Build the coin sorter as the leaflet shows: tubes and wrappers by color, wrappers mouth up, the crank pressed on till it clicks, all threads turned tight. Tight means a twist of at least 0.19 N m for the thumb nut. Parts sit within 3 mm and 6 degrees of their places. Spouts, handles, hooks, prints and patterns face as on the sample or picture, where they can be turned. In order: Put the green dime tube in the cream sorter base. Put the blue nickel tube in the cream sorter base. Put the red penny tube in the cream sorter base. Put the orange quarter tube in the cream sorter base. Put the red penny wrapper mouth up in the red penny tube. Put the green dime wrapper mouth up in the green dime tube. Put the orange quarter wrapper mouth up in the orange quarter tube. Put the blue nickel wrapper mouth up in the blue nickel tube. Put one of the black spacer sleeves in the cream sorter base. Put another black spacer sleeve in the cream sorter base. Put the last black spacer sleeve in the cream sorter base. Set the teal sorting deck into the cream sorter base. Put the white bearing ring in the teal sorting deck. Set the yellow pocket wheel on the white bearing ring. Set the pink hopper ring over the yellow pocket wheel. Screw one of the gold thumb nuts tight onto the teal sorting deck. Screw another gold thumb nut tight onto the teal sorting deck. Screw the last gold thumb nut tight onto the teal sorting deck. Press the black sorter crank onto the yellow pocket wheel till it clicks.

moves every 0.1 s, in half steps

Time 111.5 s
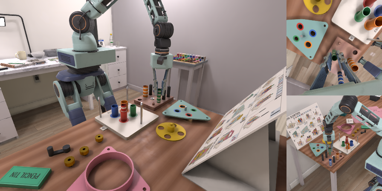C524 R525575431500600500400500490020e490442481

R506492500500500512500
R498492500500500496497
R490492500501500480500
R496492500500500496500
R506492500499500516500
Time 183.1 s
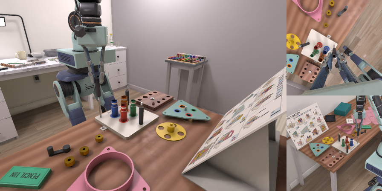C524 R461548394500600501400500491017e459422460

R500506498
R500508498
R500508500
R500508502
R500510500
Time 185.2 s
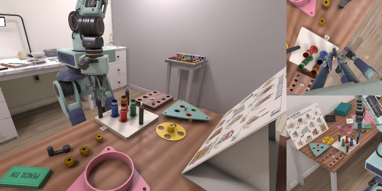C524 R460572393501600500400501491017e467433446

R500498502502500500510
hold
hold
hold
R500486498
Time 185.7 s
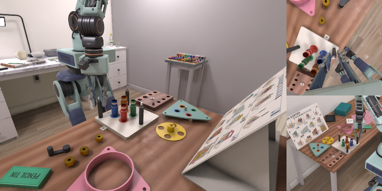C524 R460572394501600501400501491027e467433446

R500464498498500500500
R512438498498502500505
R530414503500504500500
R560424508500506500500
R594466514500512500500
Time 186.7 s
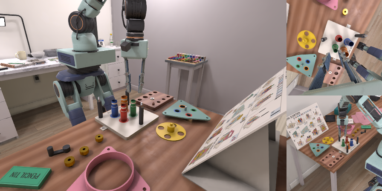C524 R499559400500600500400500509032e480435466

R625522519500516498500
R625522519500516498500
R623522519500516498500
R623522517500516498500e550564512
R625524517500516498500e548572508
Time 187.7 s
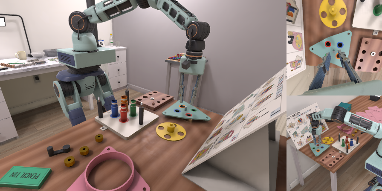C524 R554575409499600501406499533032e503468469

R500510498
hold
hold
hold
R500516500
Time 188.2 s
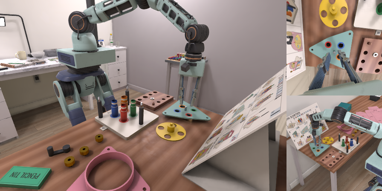C524 R555576409501600501406500533032e503468469

R500532500
R500534500
R500524498
hold
R500504500
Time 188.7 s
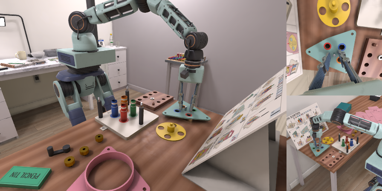C524 R555583409501600501406500533032e504472468

hold
R500500500500500500468
hold
R498500500
hold
hold
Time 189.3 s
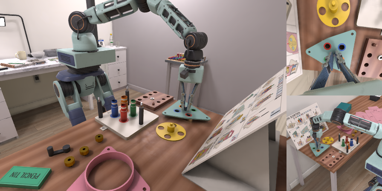C524 R554583409500600501406500533009e504472468

hold
hold
hold
hold
hold
R498476500
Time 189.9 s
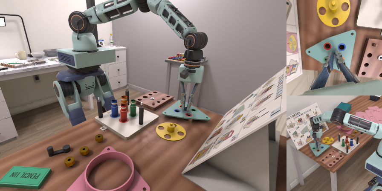C524 R554583409500600501406500533009e504472468

R492450500
R468422495
R442410492
R416418489500502500500e463420520
R396438488
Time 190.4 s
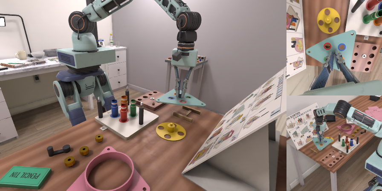C524 R543564407502600500406501533009e497455471

R385456485500502502500
R377466483500502504500
R377472485502504504500
R377472485
R377474483500502502500
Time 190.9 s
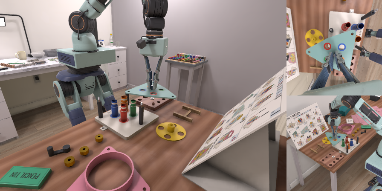C524 R511555403501600501406501535009e484438471

R379480483500502502500e456460490
R391496485
R408510488500502502500
R444520492500502502500
R476524497
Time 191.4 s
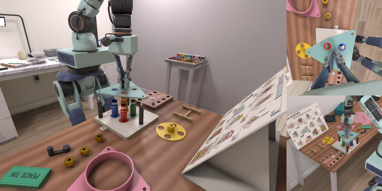C524 R485555399501600500407501537009e475431466

R496518500
hold
hold
hold
hold
R500502500
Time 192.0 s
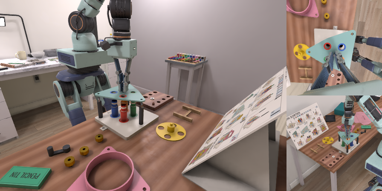C524 R485558399500600500407500537009e476432465

R500506500
R500508500
R502506500
R500504500
R500504500
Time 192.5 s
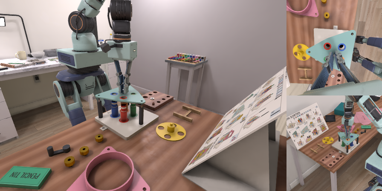C524 R485560399500600500407500537009e477433464

R500504500
R500506500
R500506500
R500508500
R500510500
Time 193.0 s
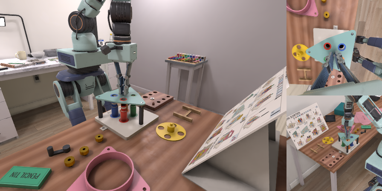C524 R485562399500600500407500537009e478434464

R500510500
R500510500
R500508500
R498508500
hold
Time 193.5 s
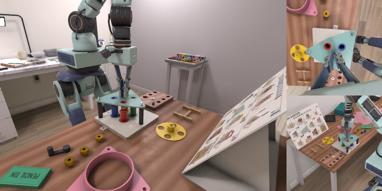C524 R485564399500600500407500537009e479435462

R500502500
hold
hold
hold
R500500500500500500510
hold
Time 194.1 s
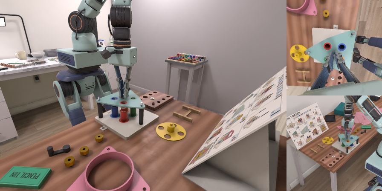C524 R485565399500600501407500537011e479435462

hold
hold
R502490504500500500518
R508474510
R525468527
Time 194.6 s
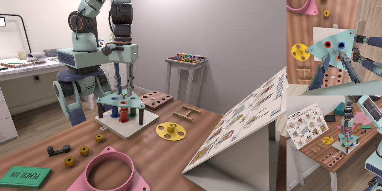C524 R486561400501600500407500537037e478434464

R546478554e502488554
R563496575500498500500e509494564
R569512581
R569524581
R569530581500498500500
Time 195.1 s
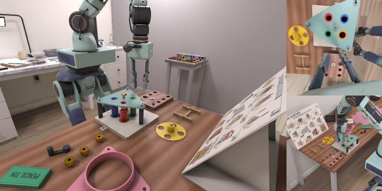C524 R501562419500600500407500536037e480433479

R569536581
R567544581
R555550566
R540554548e533536521
R525548531
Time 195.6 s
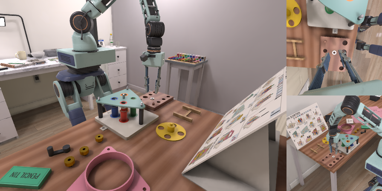C524 R517576439500600500406500535037e487440489

R511538514
R504520502
R500508500
hold
hold
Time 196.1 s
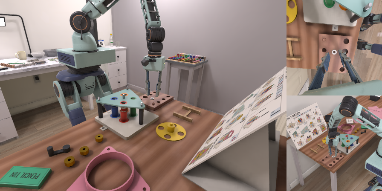C524 R518580440500600500406500535037e490443489

hold
R500510500
R498520500
R498522500
R500514500
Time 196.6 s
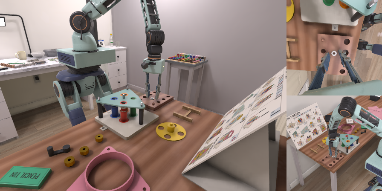C524 R518583440500600500406500535037e491445487

R500506500
R500502500
hold
R500500500500500500480
hold
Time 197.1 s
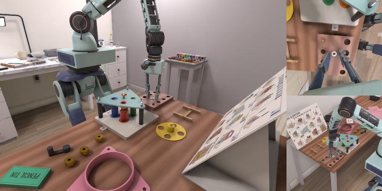C524 R518584440501600500406500535031e492445487

hold
hold
hold
hold
R500502500500500500513
hold
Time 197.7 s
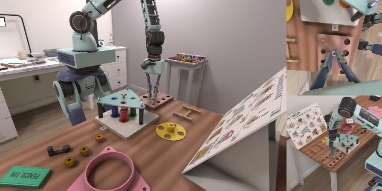C524 R518584440501600500406500535019e492445487

hold
hold
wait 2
R500502500
R500504498500500500487
R500504498
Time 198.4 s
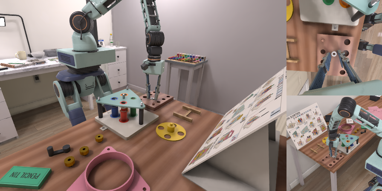C524 R518584440501600500406500535027e492446487

hold
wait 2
R500502500500500500496
hold
hold
R498478498
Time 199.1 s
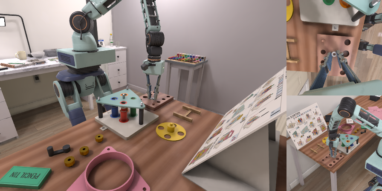C524 R517584439501600500406500535020e492446487

R494454492
R481430475
R466420459
R450422440
R441434427e465466473
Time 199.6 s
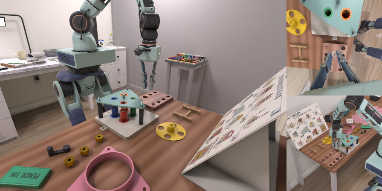C524 R509565429501600500406501535020e482435485

R433448419e473476465
R429458417
R428464413500498502500
R427472415
R435488423
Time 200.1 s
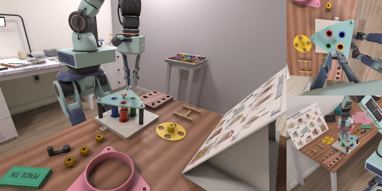C524 R490555406501600501406500534020e476430473

R449502438
R470516463
R487522485
R498516498
R500506500
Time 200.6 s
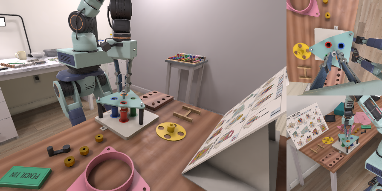C524 R485559399500600500406500534020e476432464

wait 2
R500502500
R500504500
R500506500500496500500
R500508500500486500500e504506498
R500506498500480500500
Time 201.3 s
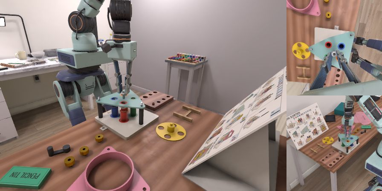C524 R485560399500600500405500530020e477433464

R500504498500480500500
R500504498500480500500
R500504500500478500500
R500506500500478500500
R500508500500478500500
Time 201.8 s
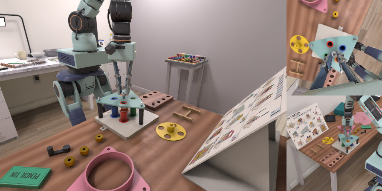C524 R485561399500600500401500511020e475432462

R500510500500480500500
R500510500500480500500
R500512500500478500500
R500512500500478500500
R500510500500484500500
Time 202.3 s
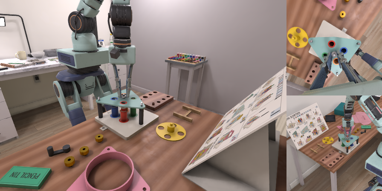C524 R485564399500600500400500491020e475432459

R500510500
R500508500
hold
hold
R500500500500500500510
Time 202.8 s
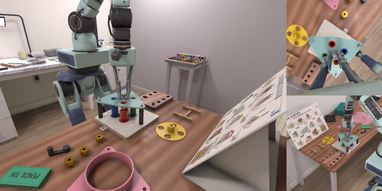C524 R485565399500600500401500488020e475433459

hold
hold
hold
R502488498500500500514
R508468496
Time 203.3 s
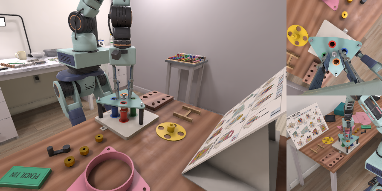C524 R485565399500600500401500487036e474433459

R529454485
R561452471
R590468456
R604494450e553554482
R606516448500502500500e559570470
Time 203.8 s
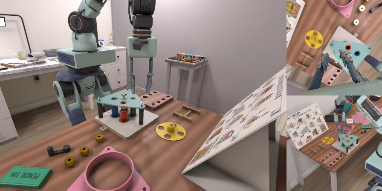C524 R505556389500600500401500488044e480437459

R608526448e554576462
R602538448500502498500e546582456
R596552452
R580566461
R555574472
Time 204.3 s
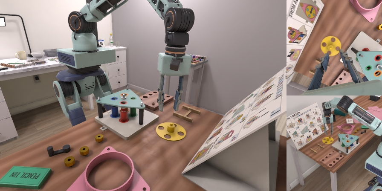C524 R529566378499600501401499489044e493461448

R531570483
R512550493
R502526498
R500510500
hold
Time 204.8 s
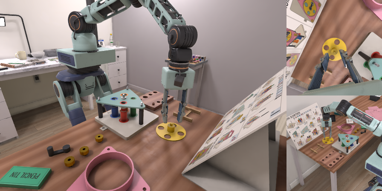C524 R533578376500600500401500489044e495469444

hold
hold
R498522498
R498542498
R498546498
R498532498
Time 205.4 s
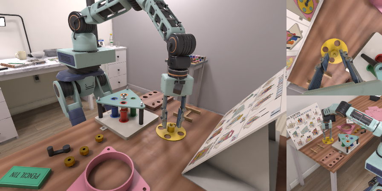C524 R533584376500600500401500489044e495473443

R498518500
hold
hold
R500500500500500498478
hold
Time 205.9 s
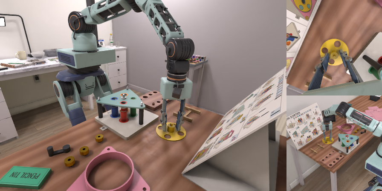C524 R533587376500600500401500489043e496474442

hold
hold
hold
hold
R500500500500500502493
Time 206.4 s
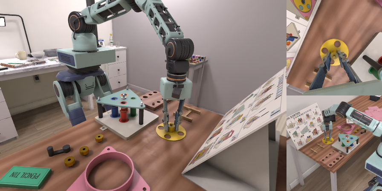C524 R533587376501600500401501489027e495474442

R500500500500500502504
R500500500500500500500
hold
hold
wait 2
R500478500
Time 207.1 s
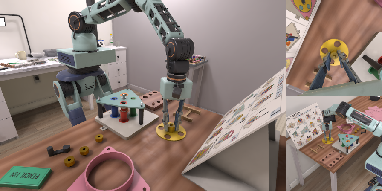C524 R533587376500600500401500489027e495474442

R500452500
R498418500e493456518
R492400504500502500500e489444524
R473396513500504500500e481426531
R451404526500508500500e474416539
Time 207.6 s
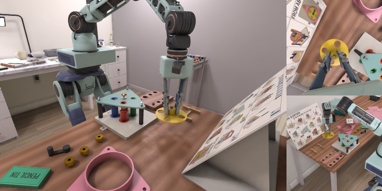C524 R530566377501600500400501490027e492460448

R426424537502512502500
R410444546502514502500
R400464552502516502500
R396476554500516502500
R394486554500516504500e458442542
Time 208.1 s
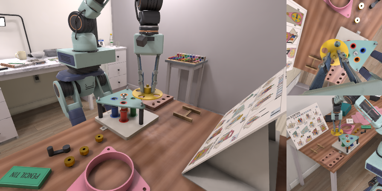C524 R509552387502600500400502502027e481438460

R396494552502516504500e462452536
R412512544502514502500e471468521
R430530535500512502500
R459534520
R484528507502502502500
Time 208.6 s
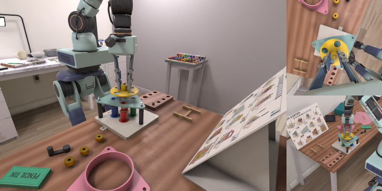C524 R485556399501600500401501515027e474430465

R496516500
R500506500500500500500
hold
hold
hold
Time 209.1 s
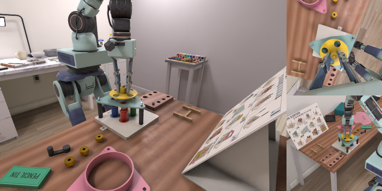C524 R485558399500600500401500515027e474431464

R500504498
R500508498
R500508498
R500506500
R500506500
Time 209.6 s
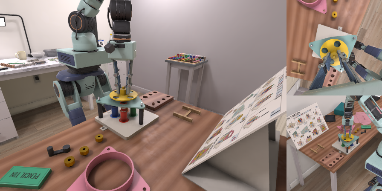C524 R485560399500600500401500515027e475431463

hold
R500504500
R500506502
R500508502
R500508500
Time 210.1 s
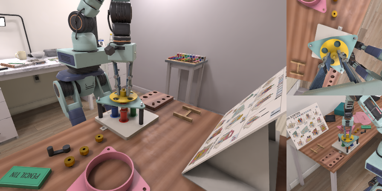C524 R485562399500600500401500515027e476432462

R500508500
R500508500
R500508500
R500506500
hold
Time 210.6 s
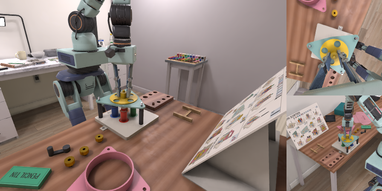C524 R485563399500600500401500515027e476433461

hold
R500502500500500500510
hold
hold
hold
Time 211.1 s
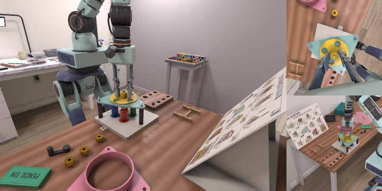C524 R485564399500600500401500515037e476433461

R500486500
R500462500
R497446482500502500487
R490442450500508500500
R481466415500514500500
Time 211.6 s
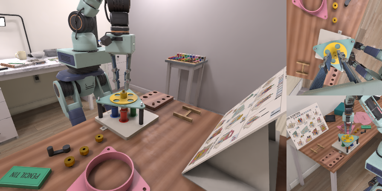C524 R484552392501600500402501519024e473430462

R474506395502516500500
R471534385502516500500e524566409
R473544385500518500500
R473544385498518500500
R473544385498518500500
